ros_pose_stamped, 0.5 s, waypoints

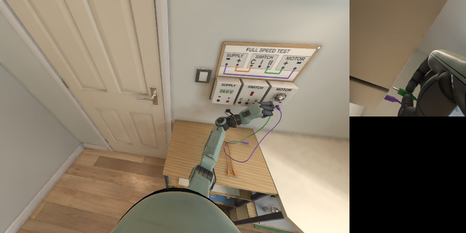R 599 -520 277, 4 -100 -7, -18 -7 98, 0, tips 23 43 128, 25 67 130, 8 54 76, -14 52 67. Base. Camera 112 1 704, 71 1 -70, 2 -100 0
pose: {position: {x: 0.5995, y: -0.5196, z: 0.2771}, orientation: {x: 0.729, y: -0.053, z: 0.075, w: 0.679}}
gripper: {position: 0.0000}
thumb: {thumb_x: 0.0229, thumb_y: 0.0433, thumb_z: 0.1279}
index: {index_x: 0.0246, index_y: 0.0670, index_z: 0.1304}
middle: {middle_x: 0.0084, middle_y: 0.0539, middle_z: 0.0760}
ring: {ring_x: -0.0137, ring_y: 0.0520, ring_z: 0.0670}
base: {forward: 0.0000, left: 0.0000, turn_left: 0.000}

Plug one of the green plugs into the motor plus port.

pose: {position: {x: 0.6111, y: -0.5208, z: 0.2774}, orientation: {x: 0.729, y: -0.052, z: 0.076, w: 0.678}}
gripper: {position: 0.0001}
thumb: {thumb_x: 0.0243, thumb_y: 0.0521, thumb_z: 0.1239}
index: {index_x: 0.0256, index_y: 0.0597, index_z: 0.1257}
middle: {middle_x: 0.0084, middle_y: 0.0540, middle_z: 0.0760}
ring: {ring_x: -0.0137, ring_y: 0.0520, ring_z: 0.0669}
